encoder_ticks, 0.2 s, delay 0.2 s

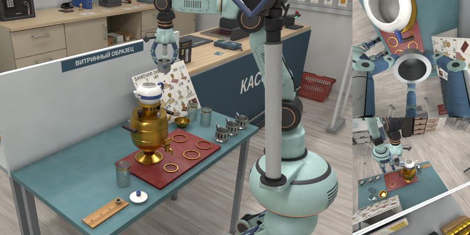R joints -17 12 71 -5 87 65, 473 126 417, 2 -4 -100, 67 -74 4, 51, tips 0 -33 146, 30 17 146, -29 17 146. Torso joints 239. Base. Camera -483 1224 879, 56 -70 -44, -77 -64 3
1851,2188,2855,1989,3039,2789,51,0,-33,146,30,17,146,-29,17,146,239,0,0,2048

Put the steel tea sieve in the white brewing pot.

1729,2233,2792,1970,3068,2908,36,0,-28,145,22,13,144,-22,13,144,239,0,0,2048
